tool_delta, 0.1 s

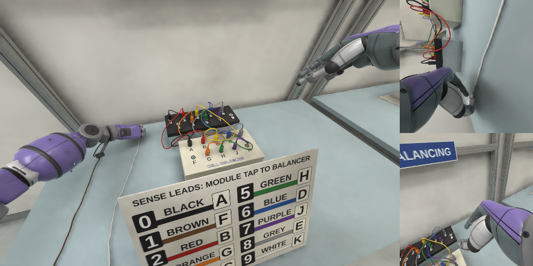R 244 138 319, -56 76 32, 50 0 86, 16, tips 15 25 124, 15 68 126, 6 44 74, -10 40 66. L -304 491 481, -9 65 76, -99 0 -12, 12, tips 15 -27 125, 15 -66 125, 7 -44 74, -10 -40 66. Base. Head 0 46. Camera 509, 0 72 70, 100 0 0

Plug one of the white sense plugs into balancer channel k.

R500500499500500500501t500500500i500500500m500500500r500500500 L505499504500500500501t500500500i500500500m500501500r500500500
